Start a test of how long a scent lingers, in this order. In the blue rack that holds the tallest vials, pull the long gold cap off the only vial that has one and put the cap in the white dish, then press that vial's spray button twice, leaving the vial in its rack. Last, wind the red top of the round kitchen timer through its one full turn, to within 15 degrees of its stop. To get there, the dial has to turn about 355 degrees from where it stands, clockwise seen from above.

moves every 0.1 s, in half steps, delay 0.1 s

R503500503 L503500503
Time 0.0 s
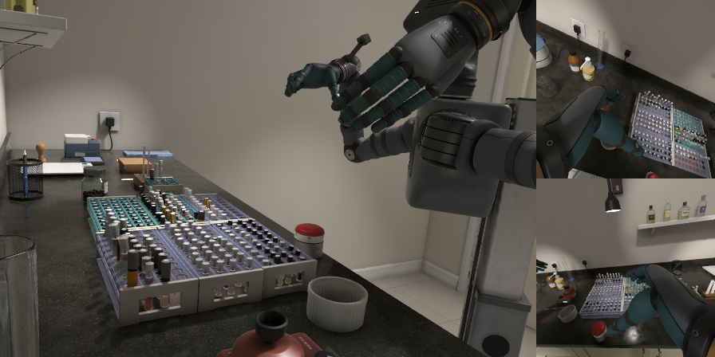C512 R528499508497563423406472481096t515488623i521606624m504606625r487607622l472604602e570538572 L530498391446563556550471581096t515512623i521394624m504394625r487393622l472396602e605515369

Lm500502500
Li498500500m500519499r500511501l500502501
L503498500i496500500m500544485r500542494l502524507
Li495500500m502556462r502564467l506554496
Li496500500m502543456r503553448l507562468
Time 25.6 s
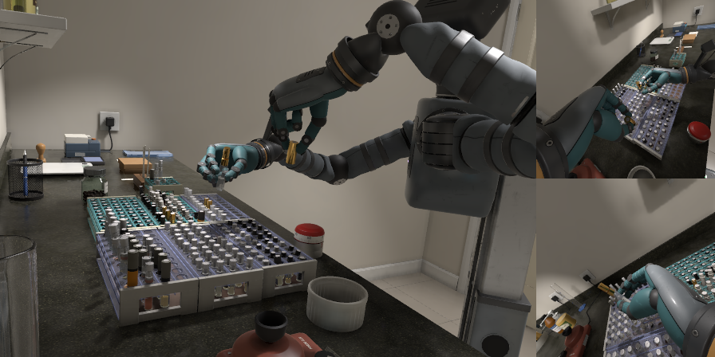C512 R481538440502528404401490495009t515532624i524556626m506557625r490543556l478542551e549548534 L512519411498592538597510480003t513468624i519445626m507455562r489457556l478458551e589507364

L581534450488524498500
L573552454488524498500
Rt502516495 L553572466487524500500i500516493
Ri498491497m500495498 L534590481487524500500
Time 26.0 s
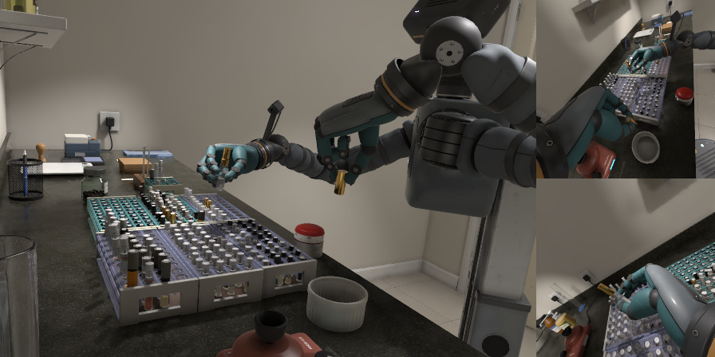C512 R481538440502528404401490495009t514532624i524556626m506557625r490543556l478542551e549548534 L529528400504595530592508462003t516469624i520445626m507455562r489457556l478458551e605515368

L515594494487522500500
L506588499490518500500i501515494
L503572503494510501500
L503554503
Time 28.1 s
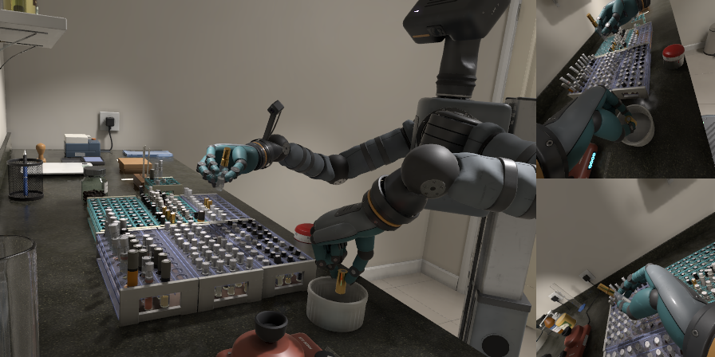C512 R481538440502528404401490495009t514532624i524556626m507557625r490543556l478542551e549548534 L531564399508597522585505448004t517469624i518445626m507455562r489457556l478458551e612524373

L504528501
Rt503515495 L503520500
L502514501
L502510501
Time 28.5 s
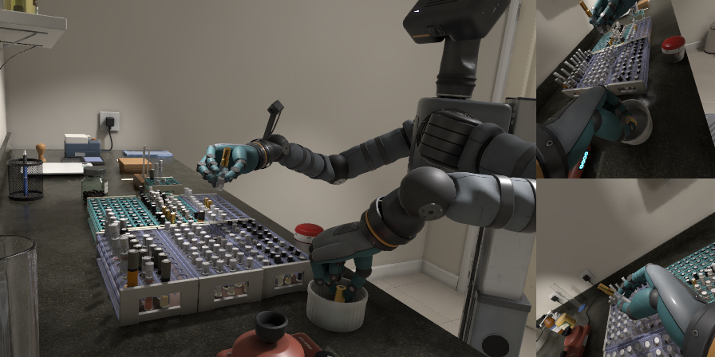C512 R481538440502528404401490495009t514532624i524556626m507557625r490543556l478542551e549548534 L532570399508597522585505448004t517469624i518445626m507455562r489457556l478458551e613525373

L502508501
hold
L503500503
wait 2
Lt501489497i500512496
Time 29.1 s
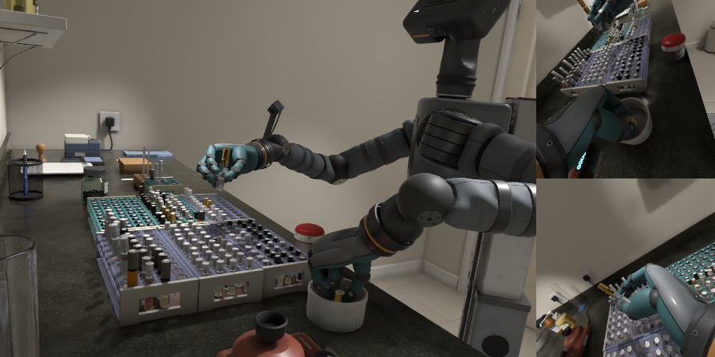C512 R481538440502528404401490495009t515532624i524556626m507557625r490543556l478542551e549548534 L531572399508597522585505448004t517469624i518445626m507455562r489457556l478458551e612526373

Lt500496499i500504499
Lt500501500i501500500
Lt500502500i501499500
Lt500502500i500498500
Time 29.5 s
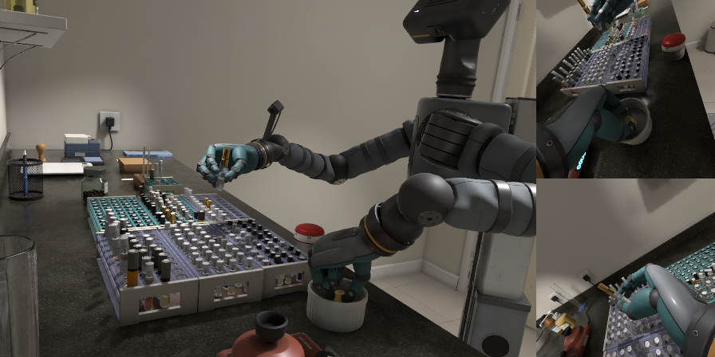C512 R481538440502528404401490495009t515532624i524556626m507557625r490543556l478542551e549548534 L531572399508597522585505448005t517470624i517444626m507455562r489457556l478458551e613526373

Lt500502500
Lt500505500i500493499m500501502r500501501l500501501
Lt499504500i499492499m500501506r500501502l500500503
Lt499501500i498493499r500502506l500501504
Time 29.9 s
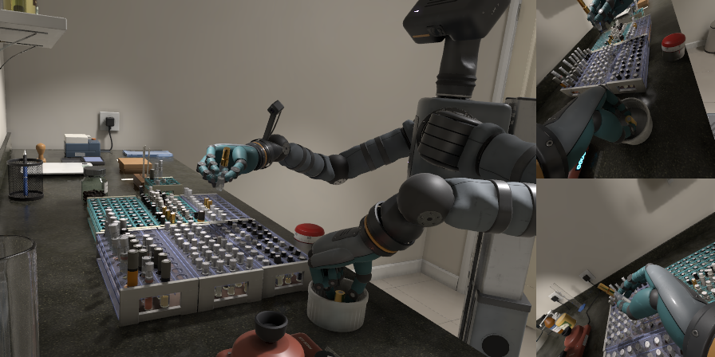C512 R481538440502528404401490495009t515532624i524556626m507557625r490543556l478542551e549548534 L531572399508597522585505448009t517473624i517441626m507455563r489457556l478458551e613526373

Lt499498500m500500506r500501504l501502506
Lt499497500m500500506r501503504
L503490503r501502503l501501502
L504480501m500501503r500501503l501500502
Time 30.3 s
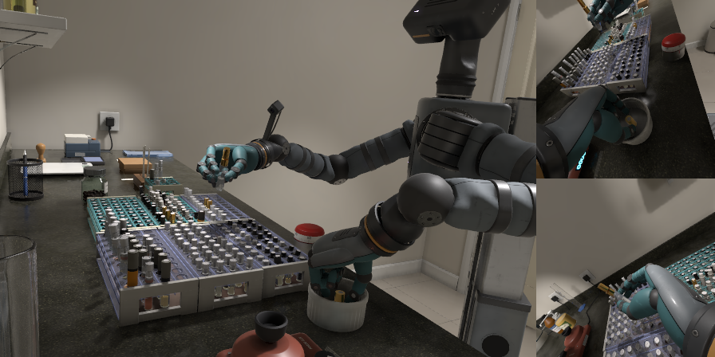C512 R481538440502528404401490495009t515532624i524556626m507557625r490543556l478542551e549548534 L531572399508597522585505448013t516473624i516434625m507456570r490460561l478460557e613526373

L503470500m499500502r500500502e497500497
L502458501e495500496
L503442503500498500500r500499502l500501501
L503428503502496501500m500500501
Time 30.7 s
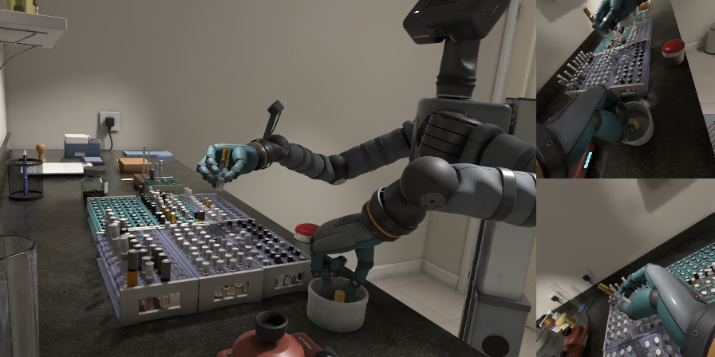C512 R481538440502528404401490495009t515532624i524556626m507557625r490543556l478542551e549548534 L532565399508597522585505448012t515472624i516434625m506457574r490461564l479460559e612525373

L503414503504490501500
L503404500506482499500
L503400500507480501500
L500398503507480501500e488478490
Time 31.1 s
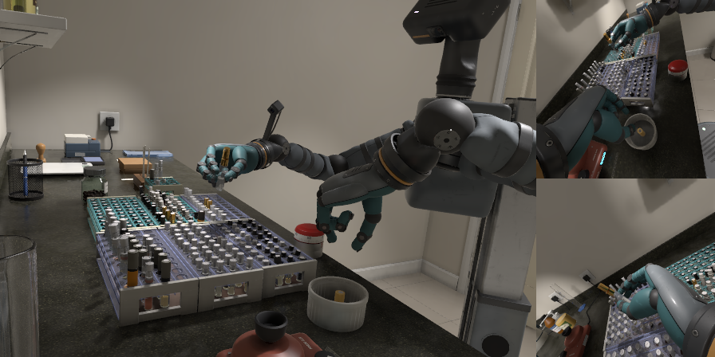C512 R481538440502528404401490495009t515532624i524556626m507557625r490543556l478542551e549548534 L532547399505597525589506455012t515472624i516434625m506457574r490460566l478461559e612521373

L488402511507478501500
L471410523507478501500
L451430538507480503500
L434452550507480503500
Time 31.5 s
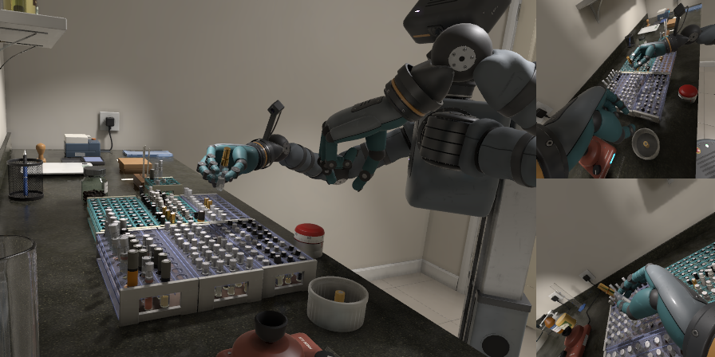C512 R481538440502528404401490495009t515532624i524556626m507557625r490543556l478542551e549548534 L528525401500596530595509471012t515472624i516434625m506457574r490460566l478461559e608514370

L425470558507478503500
L423480561507478503500
L423482561506480505500
L424482559506480505500
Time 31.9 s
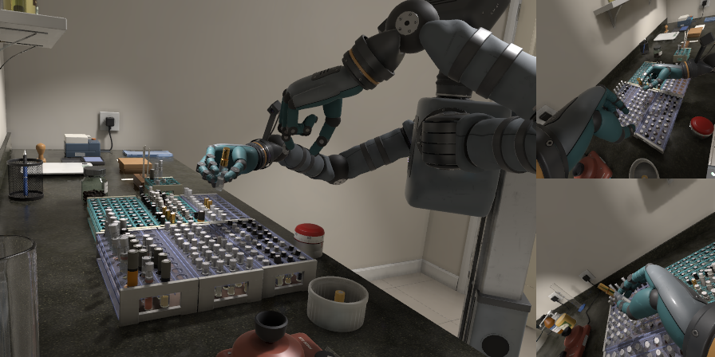C512 R481538440502528404401490495009t515532624i524556626m507557625r490543556l478542551e549548534 L512517413493594534598512487012t515472624i516434625m506457574r490460566l478461559e593504365

L428484555506480505500e386506495
L433488551505482504500e374530504
L441496548505484504500e377546516
L452506541503488503500e390558525
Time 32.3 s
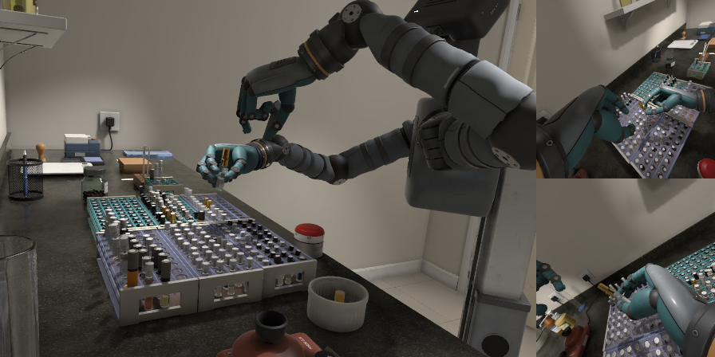C512 R481538440502528404401490495009t515532624i524556626m507557625r490543556l478542551e549548534 L495514426486592536599514501012t515472624i516434625m506457574r490460566l478461559e567505365

Ri499492497 L466512532e424546524
L480516522e462526515
L492518514e488512506
L498514509e499506502
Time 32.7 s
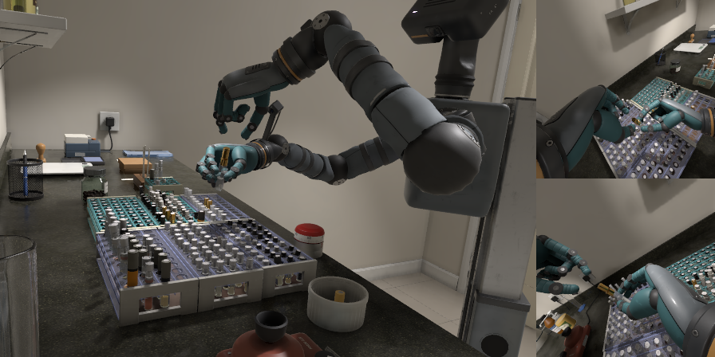C512 R481538440502528404401490495009t515532624i525556626m507557625r490543556l478542551e549548534 L486517432484592536599515506012t515472624i516434625m506457574r490460566l478461559e550514370

L501508506e500502500
Le500502500
hold
hold
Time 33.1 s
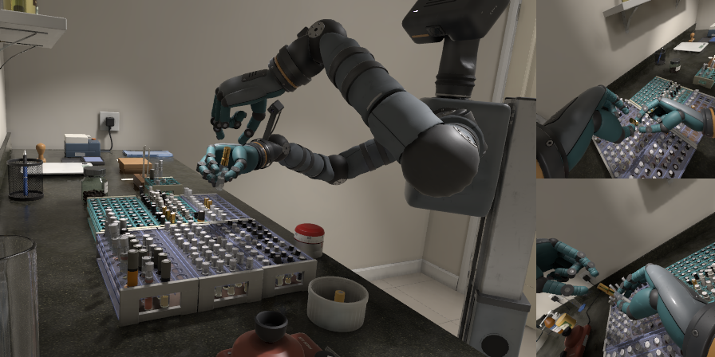C512 R481538440502528404401490495009t515532624i525556626m507557625r490543556l478542551e549548534 L485519434483592536599515506012t515472624i516434625m506457574r490460566l478461559e550514370

hold
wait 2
L500510503501500498500
L496522505503502497500
L496522505501502496500
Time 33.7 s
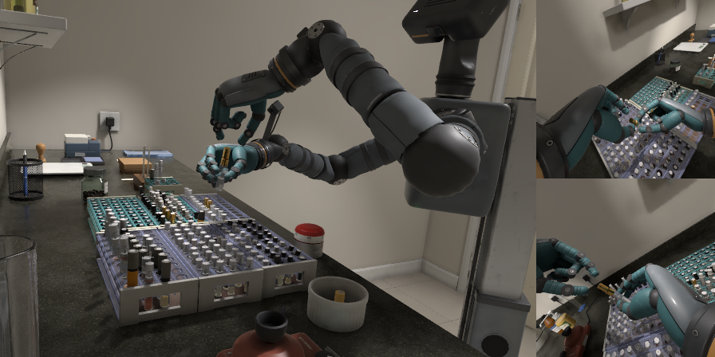C512 R481538440502528404401490495009t515532624i525556626m507557625r490543556l478542551e549548534 L485520434484592537599515506012t515472624i516434625m506457574r490460566l478461559e551514369

L499516504
L501512506501500498500
L502508504
L502504501
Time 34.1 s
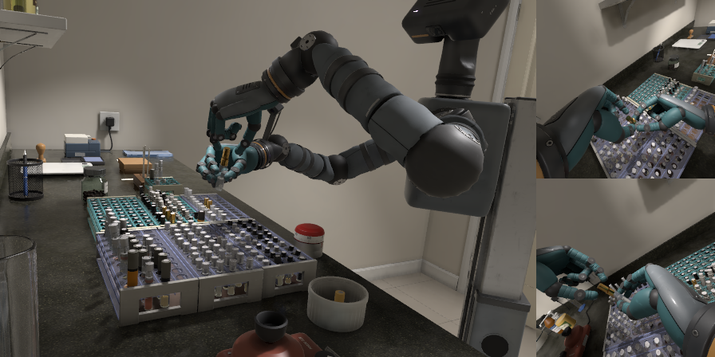C512 R481538440502528404401490495009t515532624i525556626m507557625r490543556l478542551e549548534 L484524435487592538599512505012t515472624i516434625m506457574r490460566l478461559e551514369

hold
hold
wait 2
Lt500495500i500504500
hold
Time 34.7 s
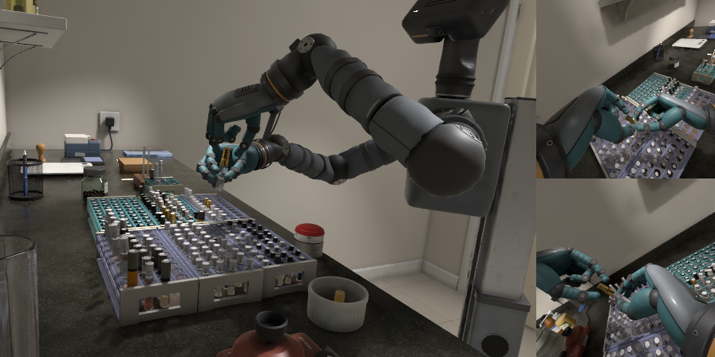C512 R481538440502528404401490495009t515532624i525556626m507557625r490543556l478542551e549548534 L484525434487592538599512505011t515472624i516434625m506457574r490460566l478461559e552514369

Lt500495500i500504500
Lt499495500i500505500
Lt499495500i500505500
Lt500495500i501505500
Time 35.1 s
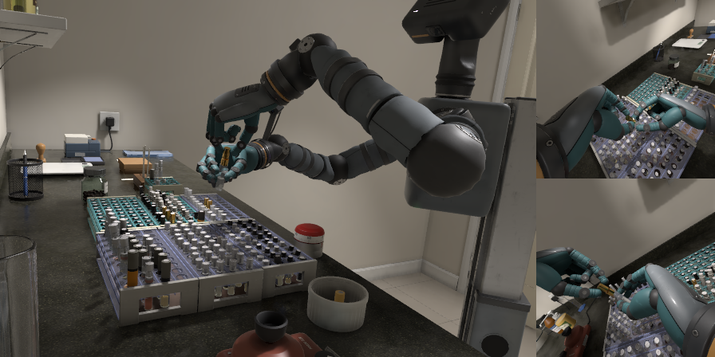C512 R481538440502528404401490495009t515532624i525556626m507557625r490543556l478542551e549548534 L484525434487592538599512505002t515466625i516440626m506457574r490460566l478461559e552514369

Lt500499500i500501500
Lt501496498i501505498m500500499
Lt501491497i501509497m500500497r500500497l501499498
Lt501488496i502512496
Lm500500497r500500497l501499497
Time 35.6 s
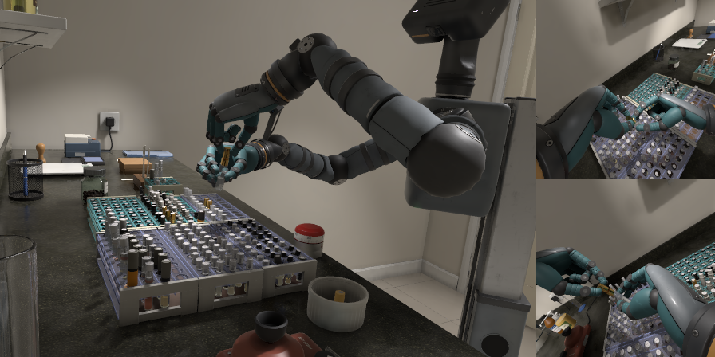C512 R481538440502528404401490495009t515532624i525556626m507557625r490543556l478542551e549548534 L484525434487592538599512505000t515464624i516442625m506456574r490460565l479461559e552514369

Lm500500497r500500497l501500497
Lm500500497r500500497
Lm500500497r500500497l500500498
Lm500500497r500500497l500500498
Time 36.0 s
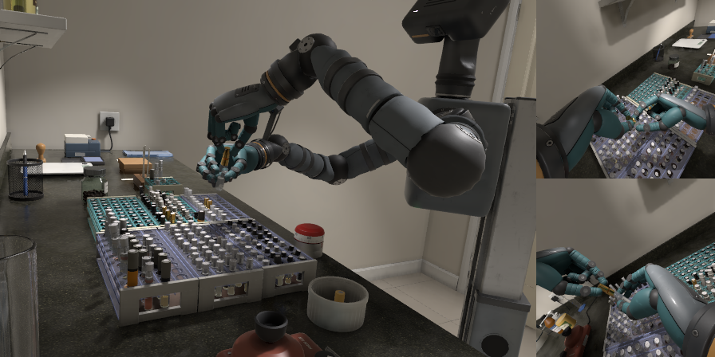C512 R481538440502528404401490495009t515532624i525556626m507557625r490543556l478542551e549548534 L484525434487592538599512505000t515464624i516442625m506456569r490460561l479460555e552514369

Rt502508498i499496498m499497498
Rt500501500i500499500m500499500 Lm500500497r500499497l500499498
Rt500499500i500501500m500501500
Rt500499500i500502500m500502500 Lm500500497l500499498
Rt500498500i500502500m500503500
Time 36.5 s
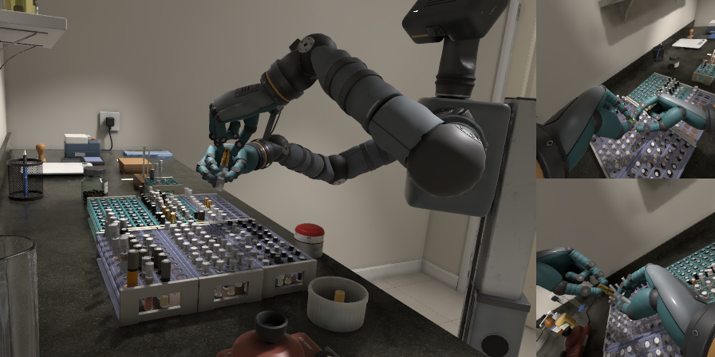C512 R481538440502528404401490495012t515531625i525557626m507558625r490543556l478542551e549548534 L484525435487592538599512505000t515464624i516442625m506456566r490459557l479460553e552514369

Rt500498500i500503500m500503500 Lm500499498r499499499l500499499
Rt500493500i499510500m500508500r500500503l501498502
Rt500494500r500499504l501498503
Rt500497500r500498507l501498506 Lt502489496r500498499
